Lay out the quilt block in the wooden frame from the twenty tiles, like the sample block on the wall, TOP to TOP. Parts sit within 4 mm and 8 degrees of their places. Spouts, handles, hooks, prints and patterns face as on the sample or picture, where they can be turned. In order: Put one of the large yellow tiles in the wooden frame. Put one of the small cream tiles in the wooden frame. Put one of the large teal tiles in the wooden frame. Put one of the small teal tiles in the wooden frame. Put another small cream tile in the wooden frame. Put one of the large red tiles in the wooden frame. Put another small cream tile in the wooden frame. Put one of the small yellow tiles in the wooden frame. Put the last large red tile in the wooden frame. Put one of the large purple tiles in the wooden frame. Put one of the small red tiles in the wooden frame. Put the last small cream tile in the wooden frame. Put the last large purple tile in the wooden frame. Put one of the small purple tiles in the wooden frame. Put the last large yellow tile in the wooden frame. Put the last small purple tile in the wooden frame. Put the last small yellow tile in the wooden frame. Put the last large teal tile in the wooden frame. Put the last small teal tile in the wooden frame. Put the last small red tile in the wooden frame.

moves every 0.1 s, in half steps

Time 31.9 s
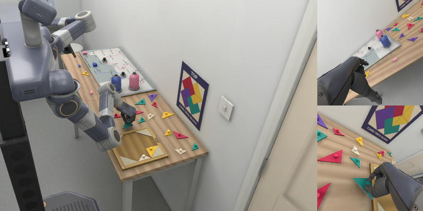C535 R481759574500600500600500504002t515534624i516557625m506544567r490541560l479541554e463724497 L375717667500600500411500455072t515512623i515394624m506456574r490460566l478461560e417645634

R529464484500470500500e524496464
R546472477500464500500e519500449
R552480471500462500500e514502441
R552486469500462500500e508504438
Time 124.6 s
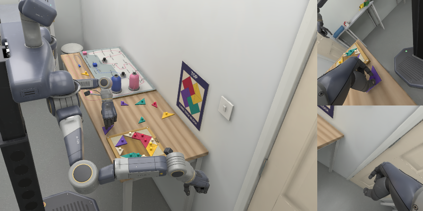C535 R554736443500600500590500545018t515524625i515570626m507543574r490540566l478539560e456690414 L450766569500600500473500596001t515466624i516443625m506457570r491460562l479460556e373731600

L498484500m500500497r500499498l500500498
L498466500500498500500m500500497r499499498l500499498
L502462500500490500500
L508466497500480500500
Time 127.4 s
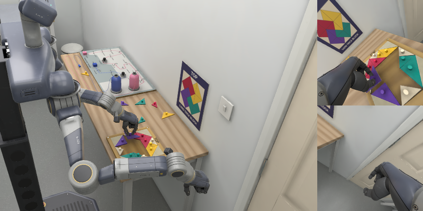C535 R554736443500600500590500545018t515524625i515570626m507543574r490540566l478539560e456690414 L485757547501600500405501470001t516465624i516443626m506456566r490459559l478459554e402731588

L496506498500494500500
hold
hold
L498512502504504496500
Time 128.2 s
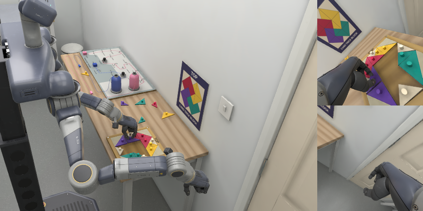C535 R554736443500600500590500545018t515524625i515570626m507543574r490540566l478539560e456690414 L484764547504600503404504471001t516465624i516443626m507456566r490458559l478459553e399733588

L496506506
L496500504
Lt500495499
hold
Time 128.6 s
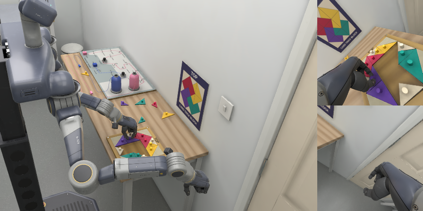C535 R554736443500600500590500545018t515524625i515570626m507543574r490540566l478539560e456690414 L484764547504600503404505471002t516466624i516443626m507456566r490458559l478459553e397733587

hold
L498500502t500497499i500503499
Lt501500500i500499500
Lt500501500i500498500
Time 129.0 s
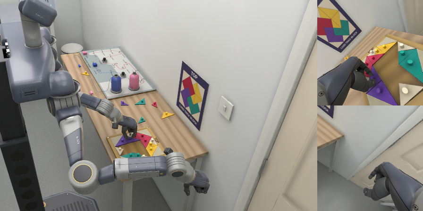C535 R554736443500600500590500545018t515524625i515570626m507543574r490540566l478539560e456690414 L484764548504600503404505471003t516466624i516442626m507455567r490458559l478459553e397733587

Lt500503500i500497500
Lt500504500i500496500
L498498500t500508500i499491500m500500502r500500502l500500501
L498482500i499491500m500502504r500502503l500500502
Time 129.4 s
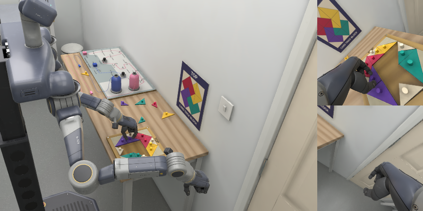C535 R554736443500600500590500545018t515524625i515570626m507543574r490540566l478539560e456690414 L484764547504600503404504471012t516473624i516435626m507456568r490459560l478459554e397733587

L498466502500502500500t499505500m500501504r500502503
L501458510502512500500m500501504r500501503l500500502
L509460519502524500500
L518466533502532500500m500500502r500500502l500500502
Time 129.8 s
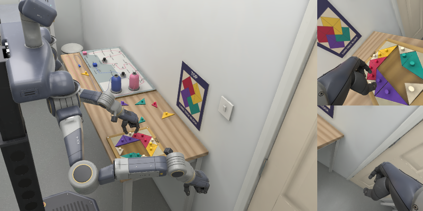C535 R554736443500600500590500545018t515524625i515570626m507543574r490540566l478539560e456690414 L486755550504600504402504483017t515476624i515430626m507457572r490460563l478459556e399732590

L525472544504536500500m500499502r500500502
L527480552504536500500r500500502e507484541
L526488554504538500500l501500501
L523494554504538500500
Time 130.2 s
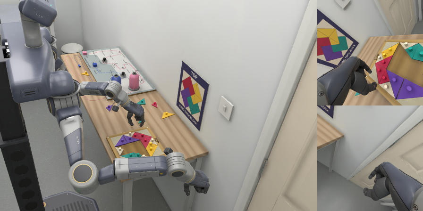C535 R554736443500600500590500545018t515524625i515570626m507543574r490540566l478539560e456690414 L492752561505600506401504511018t515476624i515430626m507456574r490460565l478460558e400729598

L517496553504538500500l500501501
L510496555504538500500l500501501
L504498554504536500500
L498498554504536498500
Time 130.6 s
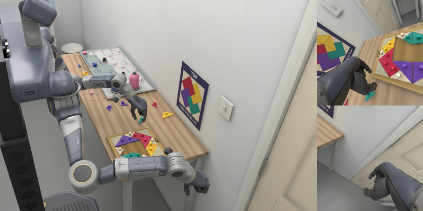C535 R554736443500600500590500545018t515524625i515570626m507543574r490540566l478539560e456690414 L495751573506600508408503538018t515476624i515430626m507456574r490460566l478461559e399726606

L490500553504538498500
L480500555502538498500
L474500554502538498500
L464500554504538498500e476484532
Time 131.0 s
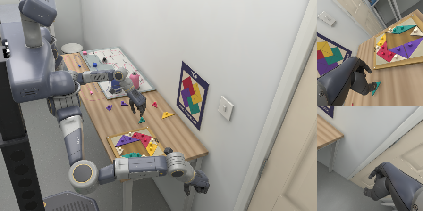C535 R554736443500600500590500545018t515524625i515570626m507543574r490540566l478539560e456690414 L491752585510599508422503563018t515476624i515430626m507456574r490460566l478461559e395723612

L456498555504538498500
L448500557504538498500
L442502556504538498500
L432502556504538498500
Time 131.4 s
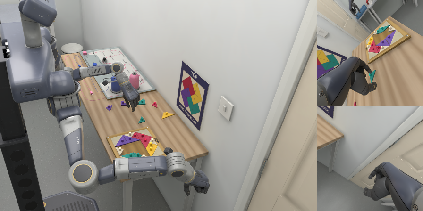C535 R554736443500600500590500545018t515524625i515570626m507543574r490540566l478539560e456690414 L480752597514599507443502582018t515476624i515430626m507456574r490460566l478461559e387721617

L426502555502538498500
L422504555502538498500
L418508557502538498500e455490511
L414512556502538498500e453488511
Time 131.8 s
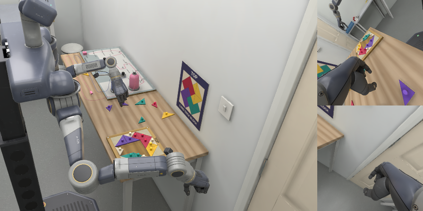C535 R554736443500600500590500545018t515524625i515570626m507543574r490540566l478539560e456690414 L463753609518598504468502595018t515476624i515430626m507456574r490460566l478461559e377720619

L412514554504536498500
L423520545502532498500
L439524536502528498500
L462524524502522500500
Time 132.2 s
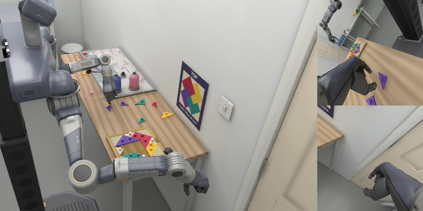C535 R554736443500600500590500545018t515524625i515570626m507543574r490540566l478539560e456690414 L448757618521598502490500600018t515476624i515430626m507456574r490460566l478461559e369719619

L481520511502516500500
L492512503
L496504502500502500500
L498500500
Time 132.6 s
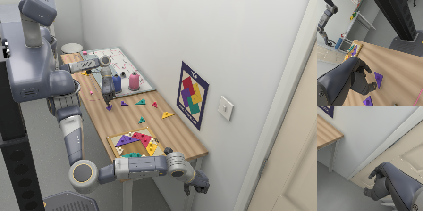C535 R554736443500600500590500545018t515524625i515570626m507543574r490540566l478539560e456690414 L447760618521598501496500600018t515476624i515430626m507456574r490460566l478461559e368719619

hold
hold
hold
L498514498t500492500i500509500
L498528498502502502500t500488500i501512500
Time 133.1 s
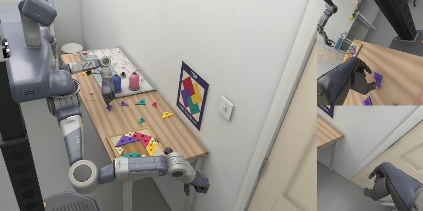C535 R554736443500600500590500545018t515524625i515570626m507543574r490540566l478539560e456690414 L447762618521598501496500600011t515472624i515435626m507456574r490460566l478461559e369719619

L498530498t500493500i500507500
L498524498t501494498i501506498m500500499r500499499l501500499
L498514500t500498500i500503500m499500500r500499500l501500501
Lt500499500i500503500
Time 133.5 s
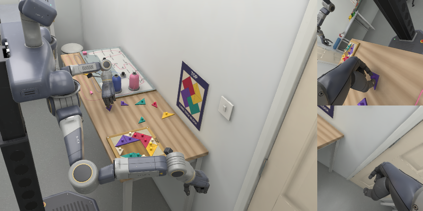C535 R554736443500600500590500545018t515524625i515570626m507543574r490540566l478539560e456690414 L447766618520598501497500600002t515466624i516441626m506456574r490460565l479461559e369720618

Lt500496499i500505499m500500498r500500498l500500499
Li501505498m500500497r500500497l500500497
Lt500494498i501506498m500500497r500500497
Lm500500497r500500497l500500498
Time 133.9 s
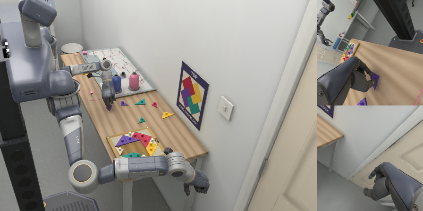C535 R554736443500600500590500545018t515524625i515570626m507543574r490540566l478539560e456690414 L447766618520598501497499600001t515466624i516443625m506456571r490460563l479460557e369720618

L496496500t501494499m500500497r500500497l500500498
L496482500m500500497l500500498
L500466500500498500500e497490512
L506456496500488500500m500500498r500499499l500499498e497490510
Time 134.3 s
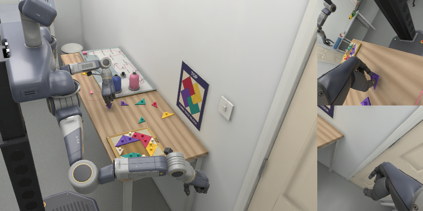C535 R554736443500600500590500545018t515524625i515570626m507543574r490540566l478539560e456690414 L447761618520598502495499600001t515465624i516443625m506456568r490460560l478460555e369719619

L515454491498478500500
L537458482498470500500
L560466472500466500500
L572476465500462500500
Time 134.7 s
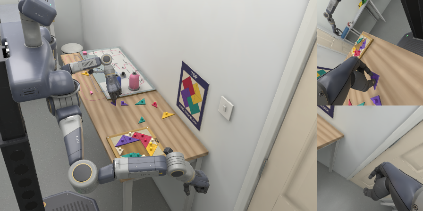C535 R554736443500600500590500545018t515524625i515570626m507543574r490540566l478539560e456690414 L457753613519598506472500596001t515465624i516443625m506456567r490459559l478459553e371719619

L577484461500462498500
L577490459500462498500
L573494459500462498500e538504497
L569496458500462498500e536504496
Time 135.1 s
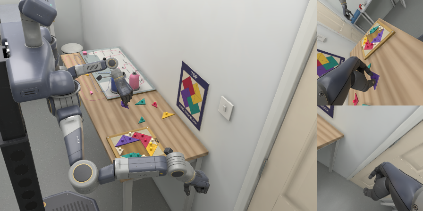C535 R554736443500600500590500545018t515524625i515570626m507543574r490540566l478539560e456690414 L474751605516598511446500584001t515465624i516443625m506456567r490459559l478459553e380721618

L565498456500462498500
L559498454500462498500
L553498453500462498500
L547500453500462498500
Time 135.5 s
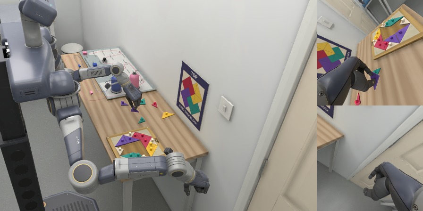C535 R554736443500600500590500545018t515524625i515570626m507543574r490540566l478539560e456690414 L487751595513598515424500565001t515465624i516443625m506456567r490459559l478459553e388722615

L539500450500462498500
L532498446500462498500
L526498446500462498500
L518500445500462500500
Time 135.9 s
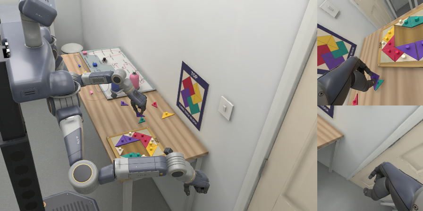C535 R554736443500600500590500545018t515524625i515570626m507543574r490540566l478539560e456690414 L494751583508598518409500541001t515465624i516443625m506456567r490459559l478459553e396724610

L510500443500460500500
L504498440500460498500
L496498438500462498500e534502472
L490498437500462500500
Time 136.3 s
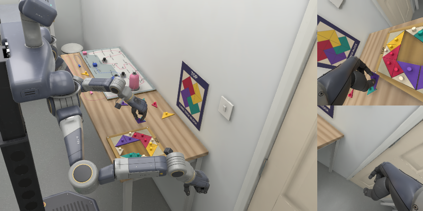C535 R554736443500600500590500545018t515524625i515570626m507543574r490540566l478539560e456690414 L495751570503598520401500513001t515465624i516443625m506456567r490459559l478459553e403726603

L484498437500462500500
L478500434500462500500
L472502432500462500500
L467504430500462500500
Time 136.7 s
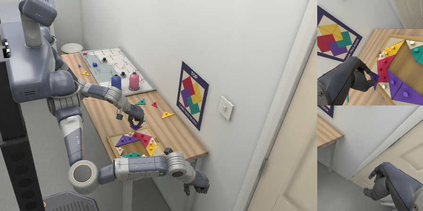C535 R554736443500600500590500545018t515524625i515570626m507543574r490540566l478539560e456690414 L490751555497598520401500485001t515465624i516443625m506456567r490459559l478459553e411726594

L463504429500462500500
L461506429500462500500
L460510431500462500500
L464512439500466500500
